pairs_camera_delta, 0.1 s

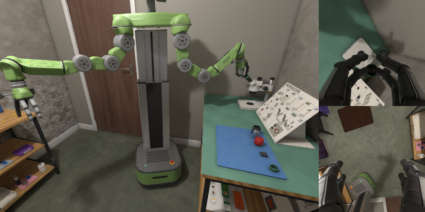R -688 49 781, 7 96 28, -86 -9 50, 126, tips 18 -74 147, 18 74 147, -18 74 147, -18 -74 147. L 698 -265 1235, 48 59 65, 68 -72 15, 16, tips 19 16 147, 18 -16 147, -18 -17 147, -18 16 147. Base. Camera 1348, -3 -91 -42

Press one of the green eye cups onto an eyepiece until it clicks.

R: position x=-1 y=+0 z=+0 | L: position x=+6 y=+6 z=+3 rotation rx=+0.1 ry=+0.0 rz=-0.1 grip=-1 thumb thumb_x=+0 thumb_y=+0 thumb_z=+0 index index_x=+0 index_y=+0 index_z=+0 middle middle_x=+0 middle_y=+1 middle_z=-1 ring ring_x=+0 ring_y=+1 ring_z=+0 | base forward=+0 left=+0 turn_left=+0.0
